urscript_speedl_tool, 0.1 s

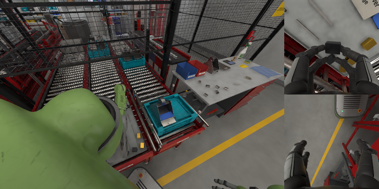R 434 676 -45, 0 100 0, -73 0 68, 126, tips 18 -74 147, 18 74 147, -18 74 147, -18 -74 147. L -182 776 571, 0 100 1, -91 -1 41, 31, tips 19 23 146, 18 -24 147, -18 -16 145, -18 17 145. Base. Head 43 46. Camera 847, 0 72 70, 100 0 0

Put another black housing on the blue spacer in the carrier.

speedl(in_tool([0.000, 0.000, 0.000, 0.00, 0.00, 0.00]), a=5) # right
rq_move(0) # right
set_thumb([0.000, 0.000, 0.000]) # right
set_index([0.000, 0.000, 0.000]) # right
set_middle([0.000, 0.000, 0.000]) # right
set_ring([0.000, 0.000, 0.000]) # right
speedl(in_tool([-0.045, -0.129, -0.209, -0.07, 0.00, 0.41]), a=5) # left
rq_move(222) # left
set_thumb([0.000, 0.000, 0.000]) # left
set_index([0.000, 0.000, 0.000]) # left
set_middle([0.000, 0.000, 0.000]) # left
set_ring([0.000, 0.000, 0.000]) # left
set_base([0.000, 0.000, 0.00])
set_head([0.00, 0.00])
